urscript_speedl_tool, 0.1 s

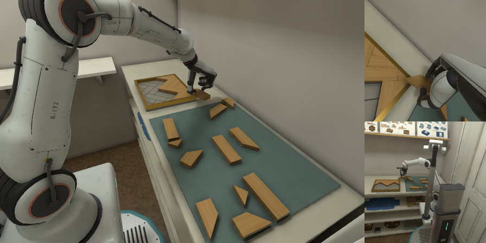R 88 416 788, 0 100 -1, 82 0 58, 22, tips 24 36 155, 24 95 157, 9 64 89, -14 61 79, -31 60 72. Base. Camera 1326, 0 61 79, 100 0 0

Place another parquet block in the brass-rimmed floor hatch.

speedl(in_tool([0.295, 0.019, 0.006, 0.01, 0.01, -0.46]), a=5)
rq_move(242)
set_thumb([0.000, 0.000, 0.000])
set_index([0.000, 0.000, 0.000])
set_middle([0.000, 0.000, 0.000])
set_ring([0.000, 0.000, 0.000])
set_little([0.000, 0.000, 0.000])
set_base([0.000, 0.000, 0.00])
